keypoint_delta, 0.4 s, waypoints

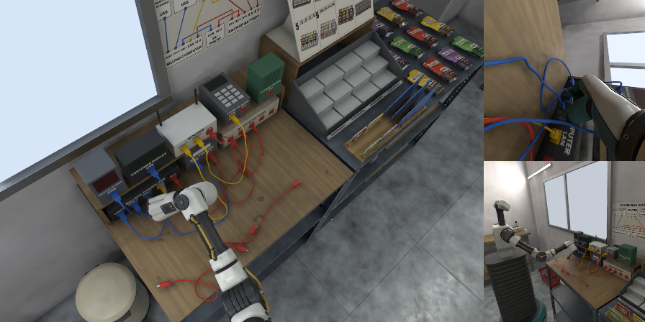R -234 1099 467, -46 71 54, -76 0 -65, 3, tips 15 34 124, 16 60 126, 7 45 63, -10 42 56, -22 42 51. Base. Camera 1967, 4 86 51, 100 -5 0

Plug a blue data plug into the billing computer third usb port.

R498501502497500496504500502t503527489i505473488m500500500r500500500l500500500 B500500500
